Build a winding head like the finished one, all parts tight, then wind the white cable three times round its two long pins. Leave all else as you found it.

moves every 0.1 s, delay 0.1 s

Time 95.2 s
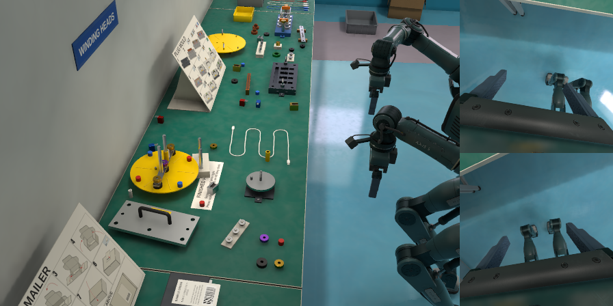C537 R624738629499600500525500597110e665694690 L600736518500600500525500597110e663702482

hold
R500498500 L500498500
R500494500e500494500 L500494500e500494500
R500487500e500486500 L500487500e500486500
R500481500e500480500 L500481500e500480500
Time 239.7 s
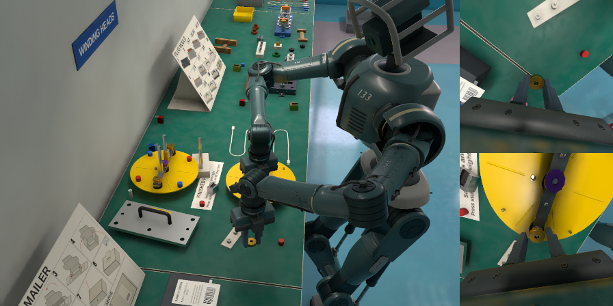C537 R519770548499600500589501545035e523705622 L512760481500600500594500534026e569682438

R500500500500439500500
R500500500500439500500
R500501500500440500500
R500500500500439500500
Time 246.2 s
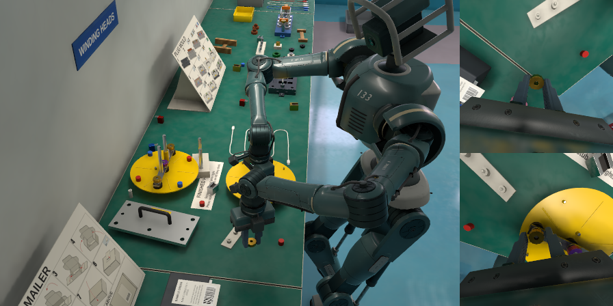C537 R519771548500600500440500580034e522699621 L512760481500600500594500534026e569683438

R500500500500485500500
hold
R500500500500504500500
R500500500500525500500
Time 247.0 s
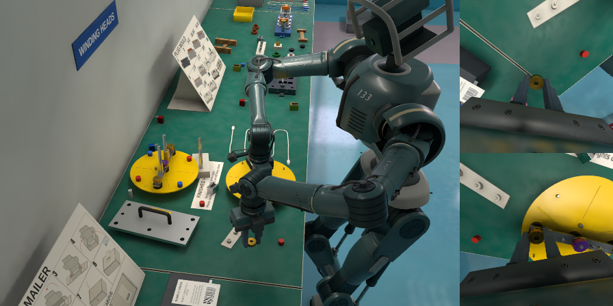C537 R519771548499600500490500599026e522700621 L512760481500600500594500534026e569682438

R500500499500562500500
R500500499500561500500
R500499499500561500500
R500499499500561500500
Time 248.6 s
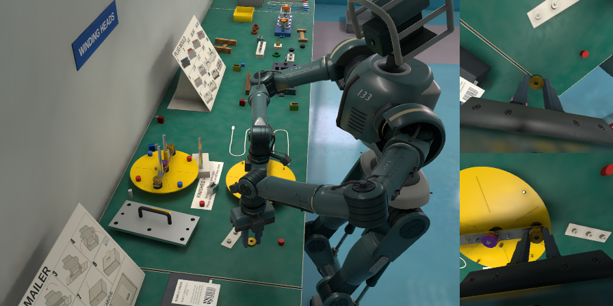C537 R519771548499600500472500404025e526715623 L512760481500600500594500534026e569682438

R499499499500562500500
R499498498500562500500
R499498498500557500510
R499498498499537500500
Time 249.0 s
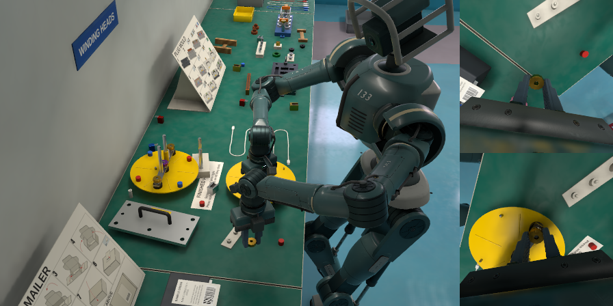C537 R519771548499600500409499459028e528721622 L512760481500600500594500534026e569682438

R500499499500515499500
hold
R500501500500500500500
R500500500
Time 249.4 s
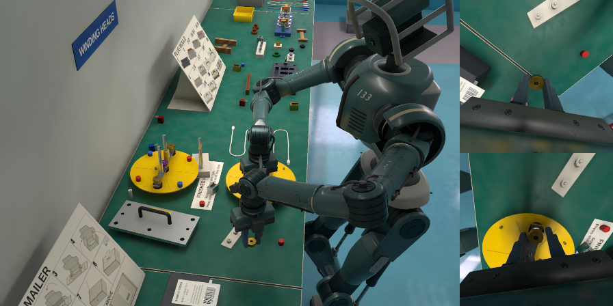C537 R519771548500600500404500471035e529721622 L512760481500600500594500534026e569682437

hold
hold
hold
R500500500500475500500
R500500500500451500500
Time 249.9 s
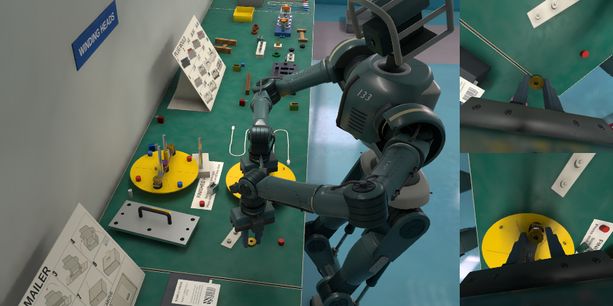C537 R519771548499600500405499468035e528721622 L512760481500600500594500534026e569682438

R500500501500440500500e493483502
R500500501500439500500
R500500500500439500500
R500500500500438500500
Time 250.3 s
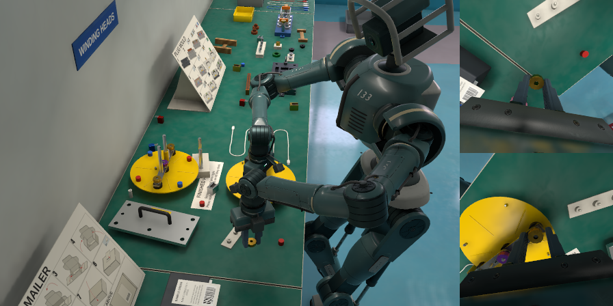C537 R519771548500600500452500412035e526716622 L512760481500600500594500534026e569682438

R500500500499438500500
R500500500499439500500
R500500500500440501500
R500500500500439501500
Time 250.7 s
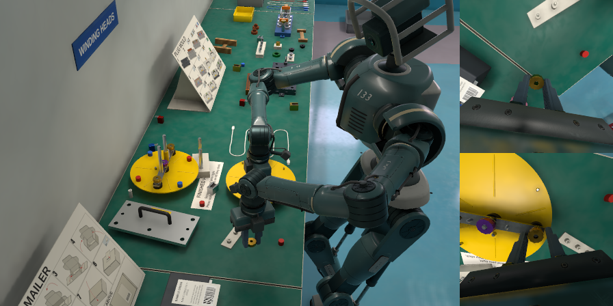C537 R519771548500600500547500411035e525710622 L512760481500600500594500534026e569682438

R500500500500438500500
R500500500500438500500
R500500500500439500500
R500500500500438500500
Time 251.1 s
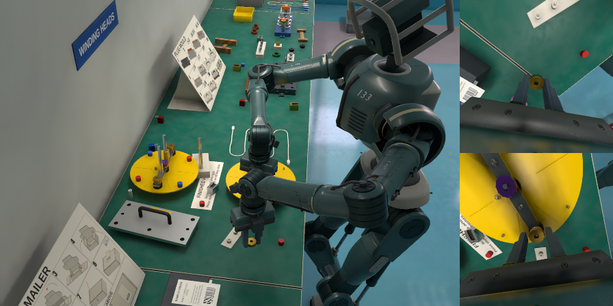C537 R519771548499600500595501469035e524707622 L512760481500600500594500534026e569682438

R500500500500438500500
R500500500499439500500
R500500500500438500500
R499500500500438500500
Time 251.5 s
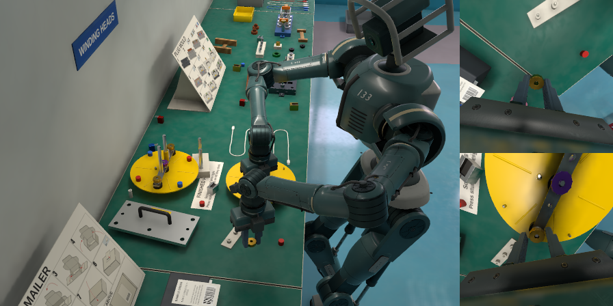C537 R519771548499600500584501554035e523704622 L512760481500600500594500534026e569682438

R500501500500439500500
R500500501500439500500
R500500500500439500500
R500500500500438500500
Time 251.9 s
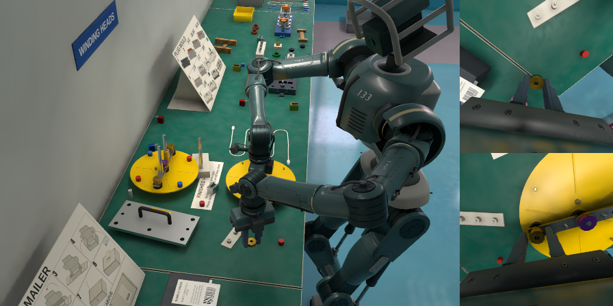C537 R519771548499600500512500599035e522701621 L512760481500600500594500534026e569682438

R500500500500438500500
R500500500500443500465
R501500500500464500500e499493498
R500500500500486500500
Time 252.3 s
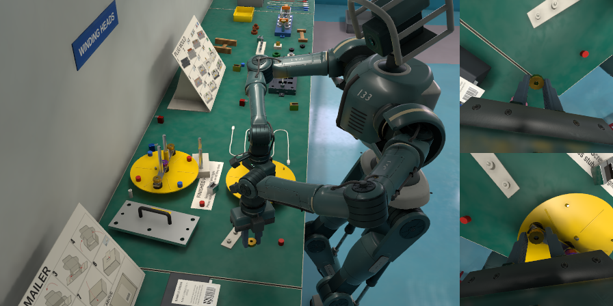C537 R519771548500600500427500568028e522698621 L512760481500600500594500534026e569682438

hold
R500500500500504500500
R500500500500525500500
R500500500500547500500
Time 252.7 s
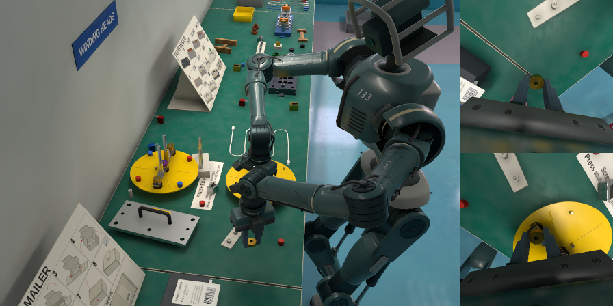C537 R519771548500600500427500569027e522698621 L512760481500600500594500534026e569682438

R500500500500558500500
R500500500500560500500
R500500500500562500500
R501500500500562500500
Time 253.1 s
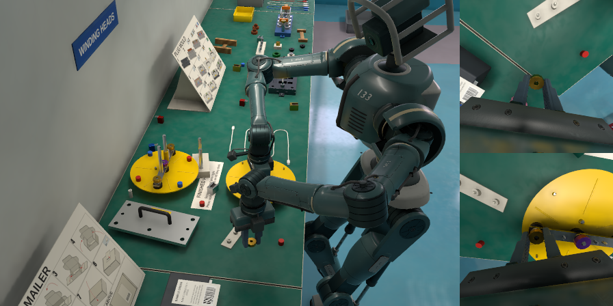C537 R518771548499600500489500599027e522700621 L512760481500600500594500534026e569682438

R501500499500561500500
R501499499500561499500
R500499498500562499500
R500499498500561499500
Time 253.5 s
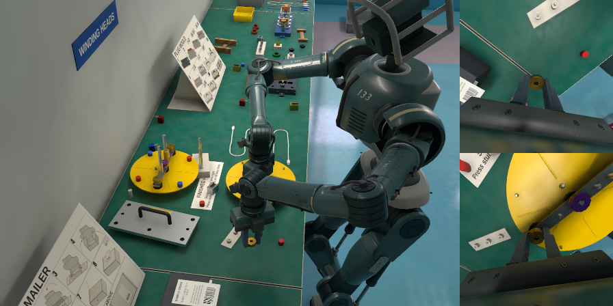C537 R519771549499600500578501563027e523703622 L512760481500600500594500534026e569682438

R500499498500561500500
R500499498500561500500
R499499498500561500500
R499499498499561500500
